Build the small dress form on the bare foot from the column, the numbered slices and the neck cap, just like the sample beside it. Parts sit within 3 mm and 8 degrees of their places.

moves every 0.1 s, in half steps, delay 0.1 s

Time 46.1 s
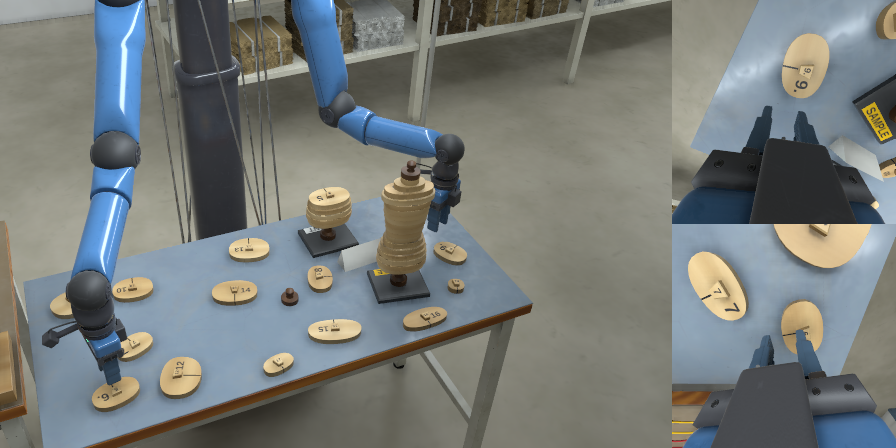C538 R394783478499600500557500418034e392698554 L576779601500600501436500424034e509718645

B514500500
hold
hold
hold
hold
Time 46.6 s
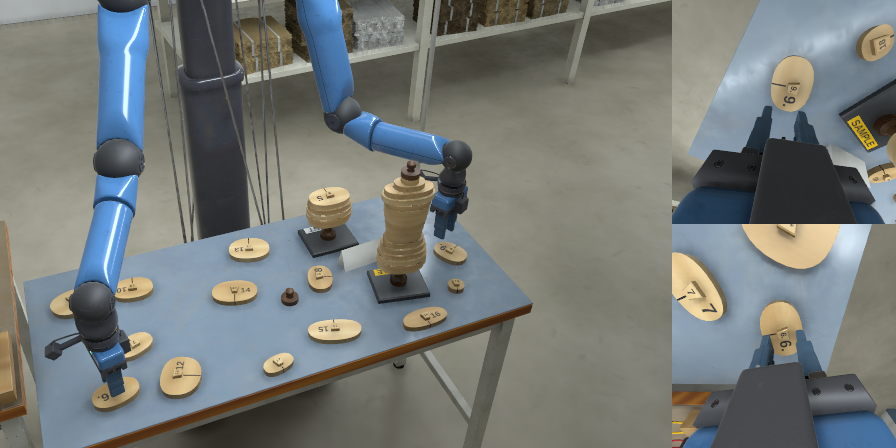C538 R397783473499600500558500418034e395698549 L579779596500600501436500423034e512718639

hold
hold
hold
hold
hold
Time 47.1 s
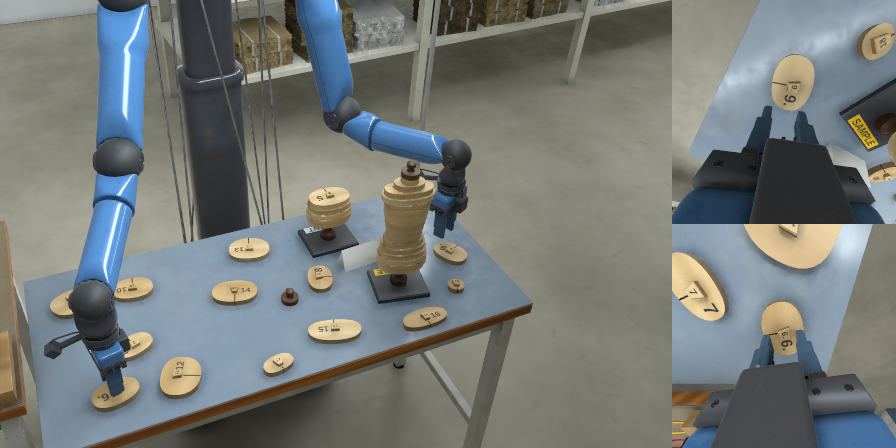C538 R397783473499600500557500418034e395698549 L579779596500600500436500423034e512718639

R502514501
R503530499500498500500
R503530499
R501520498
hold
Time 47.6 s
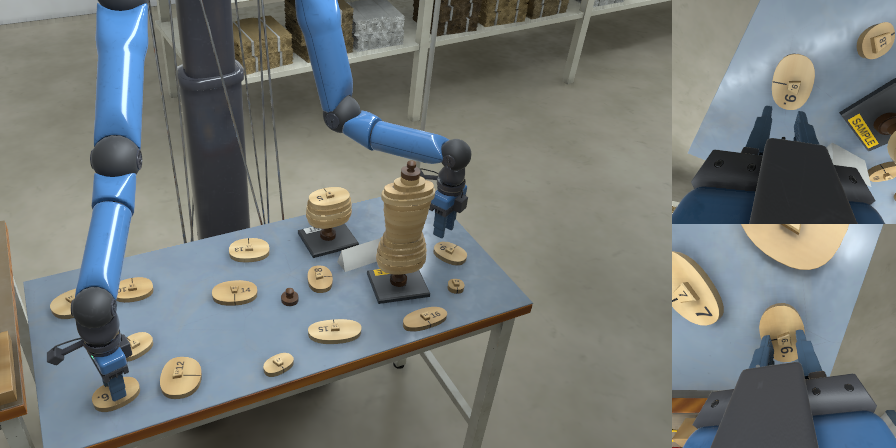C538 R397788473500600500558500419034e395694545 L579778596500600500436500423034e512718639

R500502500
R499502502500500500466
hold
hold
hold
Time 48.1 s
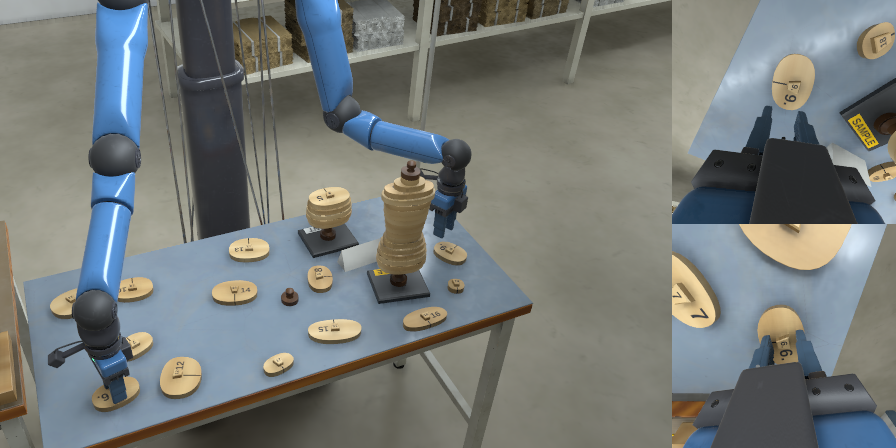C538 R397789473500600500558500419029e395693543 L579778596500600500436500423034e512718639

hold
hold
R500500500
R500488500
R500476500
R499474502
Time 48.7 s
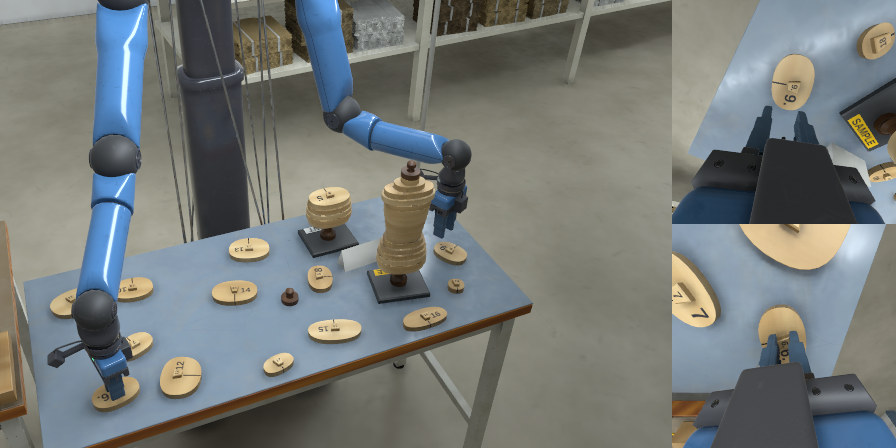C538 R397788473500600500558500419017e395694545 L579778596500600500436500423034e512718639

R499476502
R500486500
hold
hold
R500498500 L500498500
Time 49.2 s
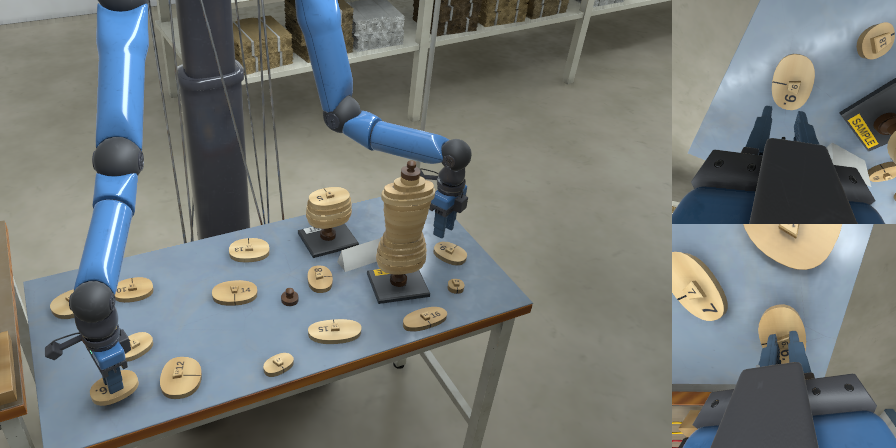C538 R397783473500600500558500419017e395697548 L579778596500600500436500423034e512718639

R500488500e499492502 L500490500e500490500
R501472503e499474502 L500474500e500474500
R499458502e499462502 L499458502e500460500
R499454502e499460502 L499452502e500458500
R500454500e499462502 L499456502e500460500
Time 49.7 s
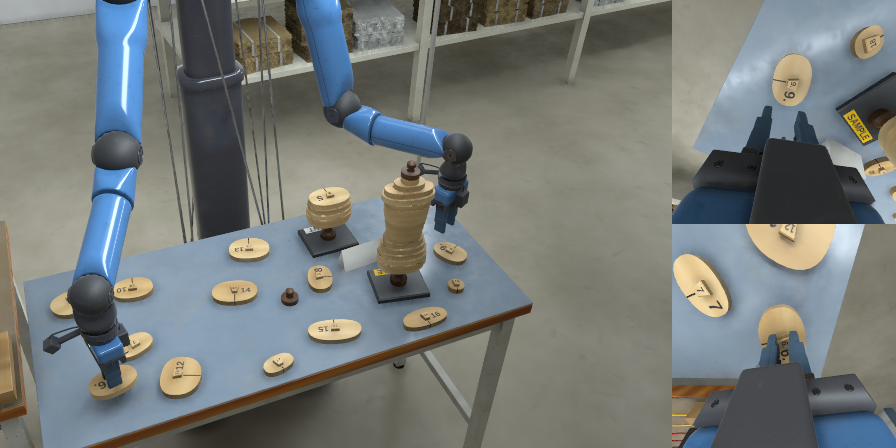C538 R397778473500600500558500419017e395693548 L579773596500600500436500424034e512713639

R500464500e500460500 L500464500e500462500
R500480500e499466496 L500478500e500470500
hold
R500498500 L500500500
hold
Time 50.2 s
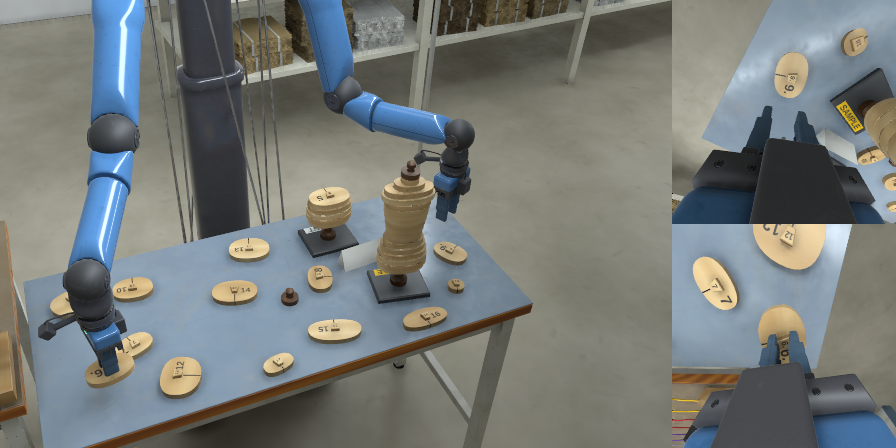C538 R397770473500600500558500419017e395684548 L579765596500600500436500423034e512704639

hold
hold
B498503500
B491510500
B482518500
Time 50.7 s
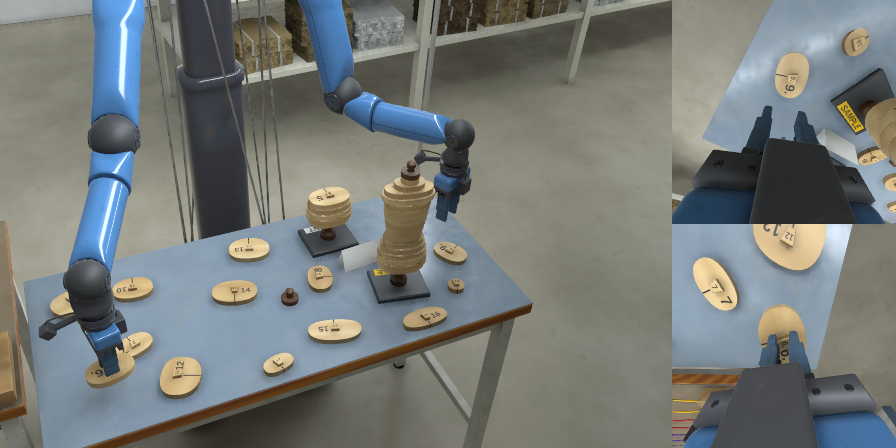C538 R397770473500600500558500419017e395684548 L579765597500600501436500423034e512704640

B475525500
B473527501
B476525501
B483518500
B492509500
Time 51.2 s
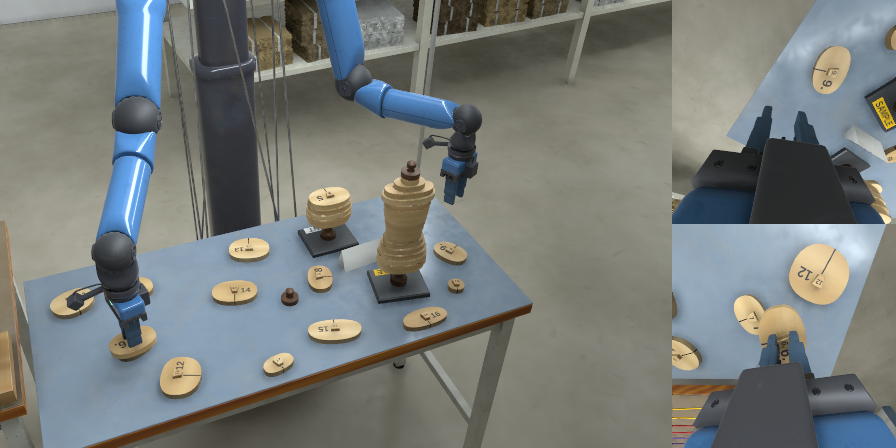C538 R405769492499600499558500419017e402684565 L587765616500600500436499423034e519704656

hold
hold
hold
hold
hold
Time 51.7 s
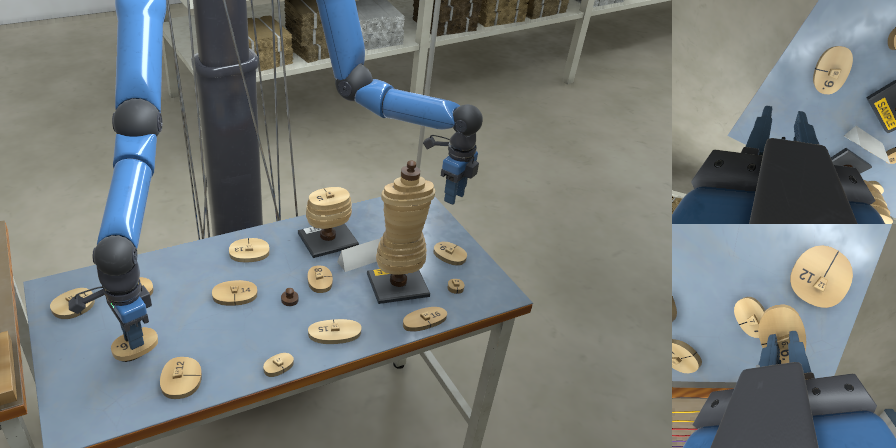C538 R405771491500600501558501419017e403684567 L587765615500600501436501423034e520704659

hold
hold
hold
hold
R520494522
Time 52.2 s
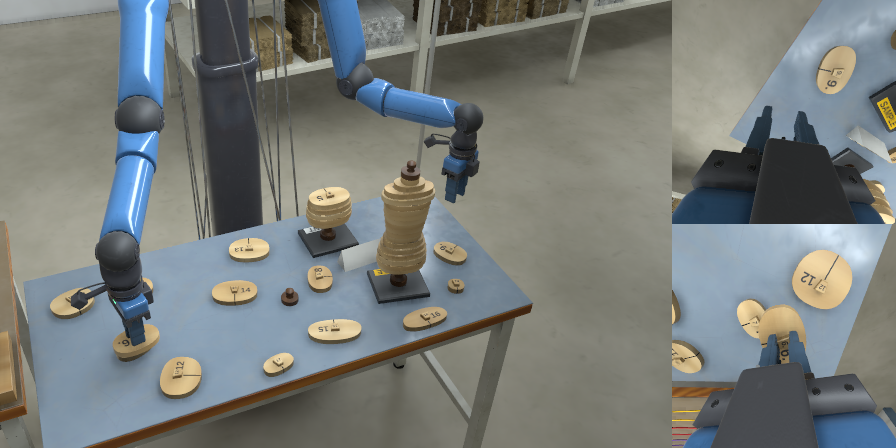C538 R406770492500600500558500419017e404684568 L587765616500600500436500423034e520704659

R544484549500502500500
R563478570500504500500
R573474582500504500500
R583474592500504500500
R586474593501504498500
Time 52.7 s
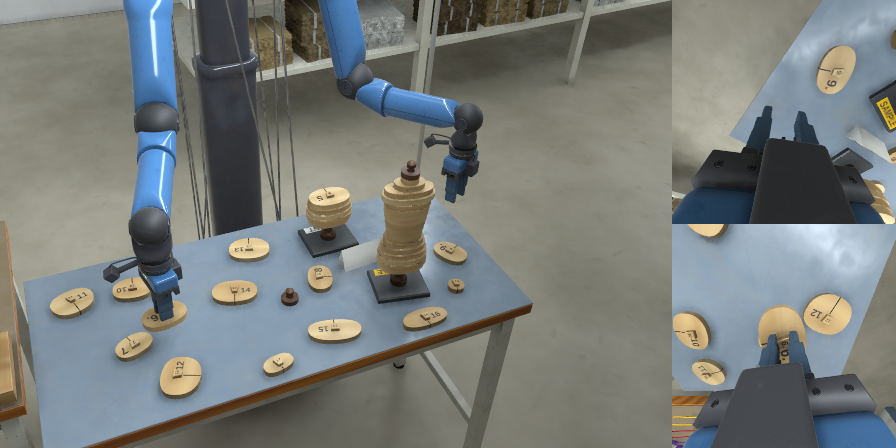C538 R420765509499600499556500417017e408696585 L587765616500600500436500423034e520704659

R588474596503506499500
R589474598503506499500
R591474599500506500500
R591474599500506500500
R591474599503508499500
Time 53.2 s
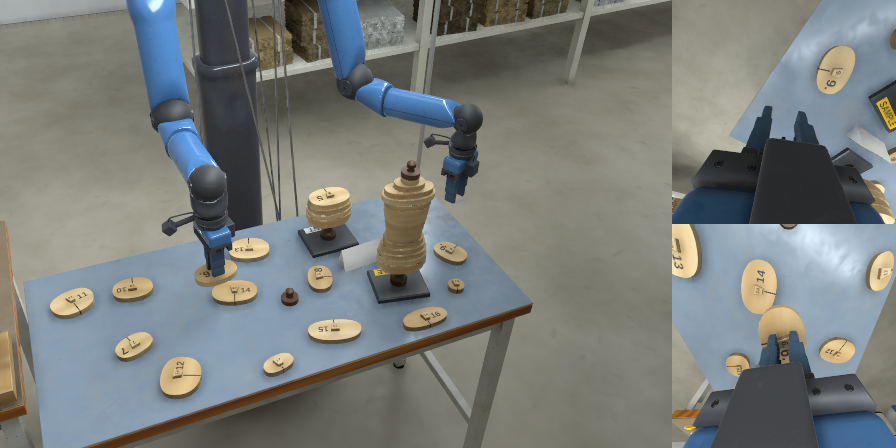C538 R445758535499600499552499414017e411704607 L587765616500600500436500423034e520704659

R591474599503508499500
R589476598503506499500
R589476598503506499500
R591476599501508498500
R593478599501506498500
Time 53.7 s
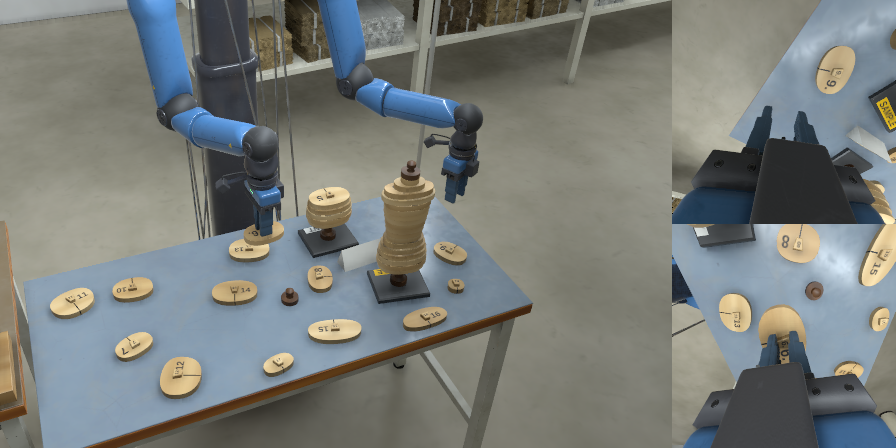C538 R469751563499600500546500411017e413706617 L587765616500600500436500423034e520704659

R591480599503506499500
R591482599502506501500
R588488594500504500500
R583492590501504498500
R571496577503504499500
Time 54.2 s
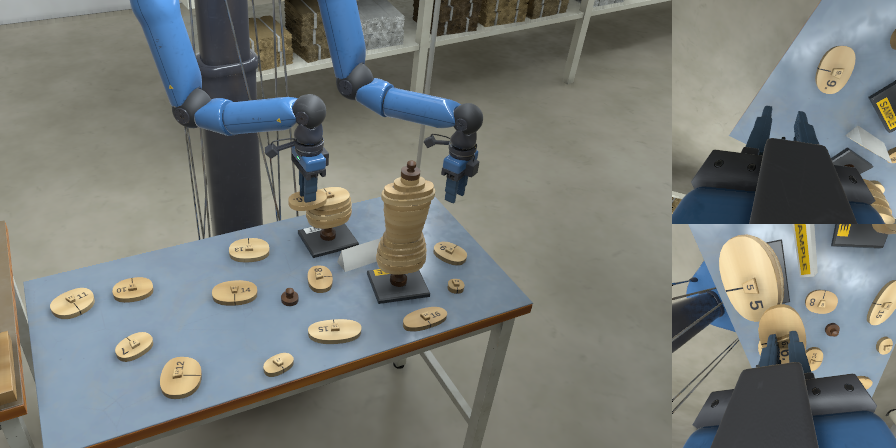C538 R494747590499600499542500409017e421705620 L587765616500600500436500423034e520704659

R559502563503504499500
R539504541
R518504521
R508506509
R501510503
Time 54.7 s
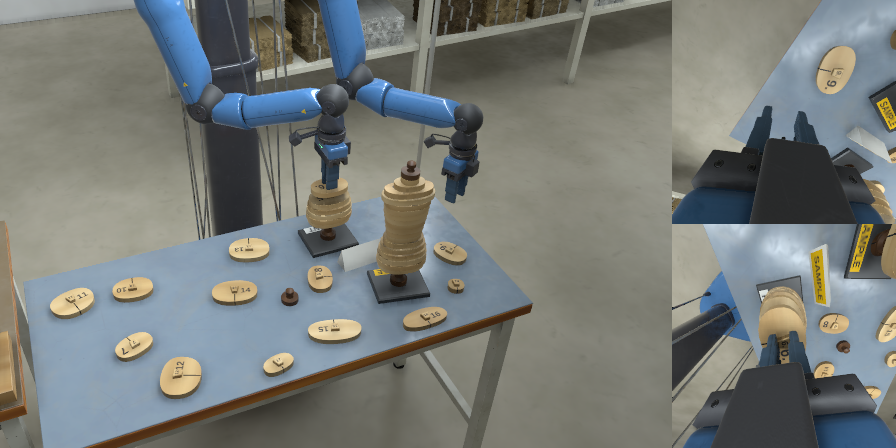C538 R505748602499600500539500408017e429703621 L587765616500600500436500423034e520704659

hold
hold
hold
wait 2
R501498503
hold
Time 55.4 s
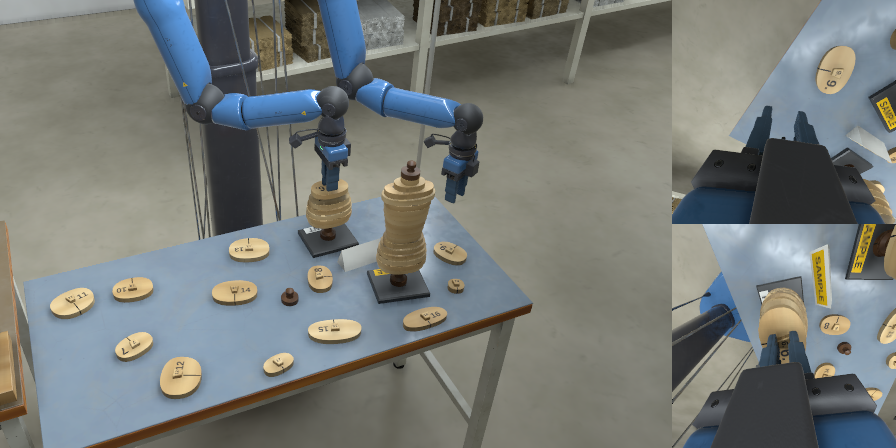C538 R505749602500600500539500408017e429703622 L587765616500600500436500423034e520704659

hold
R500500500
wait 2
R498504499
R496508499
R496510501
R497510501
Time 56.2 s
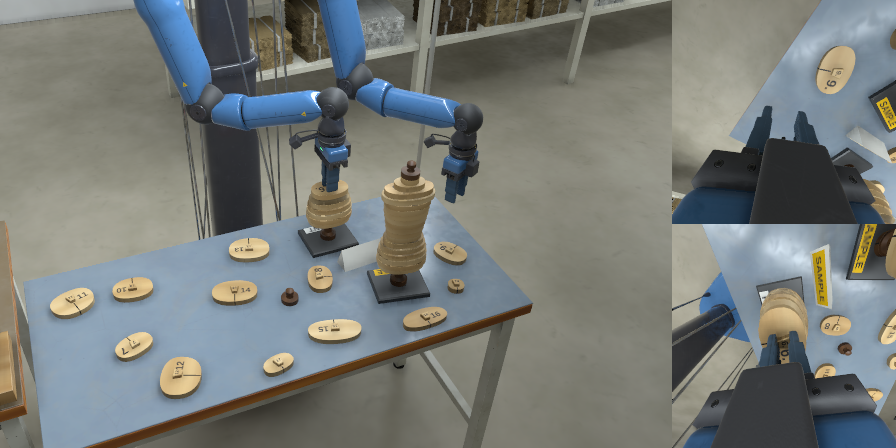C538 R505750602500600500539500408017e428703622 L587765616500600500436500423034e520704659

R500510500
R500510500
R500508500
hold
hold
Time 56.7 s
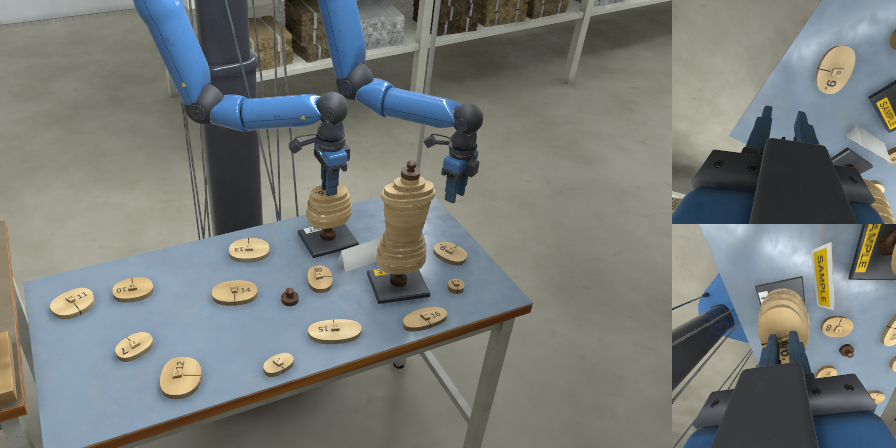C538 R505752602500600500539500408017e428703622 L587765616500600500436500423034e520704659

R499500502500500500510
R500498500500500500507
hold
hold
hold
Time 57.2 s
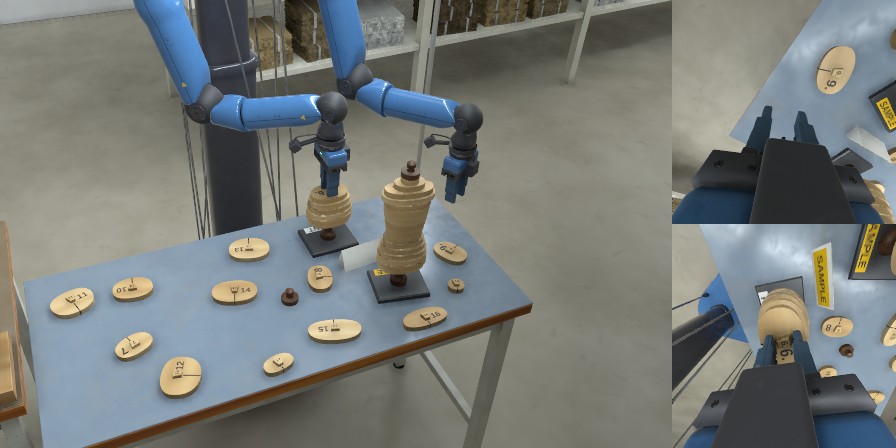C538 R505752602500600500539500408024e428703622 L587765616500600500436500423034e520704659

R499498502500500500510
R499486502
R495476496
R479480480500498500500
R457490464500496500500
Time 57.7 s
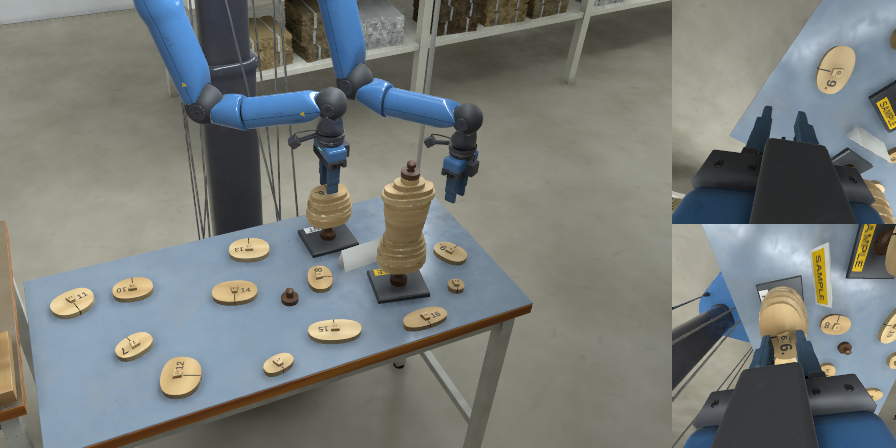C538 R504749601500600500540500408034e428703622 L587765616500600500436500423034e520704659

R439500445500496500500
R424506432500494500500
R411512421500492500500
R405520414500492500500
R403526412497490501500
